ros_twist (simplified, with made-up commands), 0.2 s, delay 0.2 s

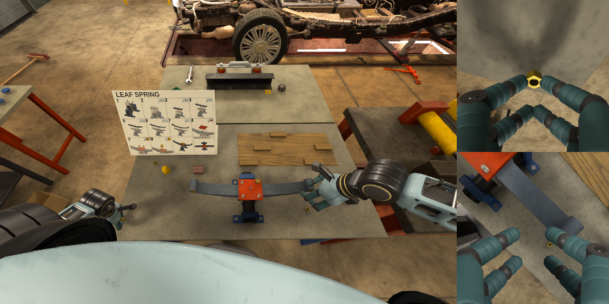R 357 -209 243, 17 23 -96, 85 -52 3, 26, tips 18 -21 131, 19 21 131, -19 20 131, -19 -20 131. L 170 492 35, -10 24 -97, -87 -50 -3, 11, tips 18 15 130, 19 -13 131, -19 -5 128, -19 7 128. Base. Head 12 57. Camera 121 15 775, 53 11 -84, 20 -98 0

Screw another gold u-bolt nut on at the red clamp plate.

right_twist: {linear: {x: -0.176, y: -0.070, z: -0.133}, angular: {x: -0.06, y: -0.28, z: 1.36}}
right_gripper: {position: 0.026}
right_thumb: {thumb_x: 0.000, thumb_y: 0.000, thumb_z: 0.000}
right_index: {index_x: 0.000, index_y: 0.000, index_z: 0.000}
right_middle: {middle_x: 0.000, middle_y: 0.000, middle_z: 0.000}
right_ring: {ring_x: 0.000, ring_y: 0.000, ring_z: 0.000}
left_twist: {linear: {x: -0.016, y: -0.210, z: 0.071}, angular: {x: -0.56, y: -0.83, z: 0.88}}
left_gripper: {position: 0.000}
left_thumb: {thumb_x: 0.000, thumb_y: 0.000, thumb_z: 0.000}
left_index: {index_x: 0.000, index_y: 0.000, index_z: 0.000}
left_middle: {middle_x: 0.000, middle_y: 0.000, middle_z: 0.000}
left_ring: {ring_x: 0.000, ring_y: 0.000, ring_z: 0.000}
cmd_vel: {linear: {x: 0.000, y: 0.000}, angular: {z: 0.00}}
head: {pan: 0.00, tilt: 0.00}
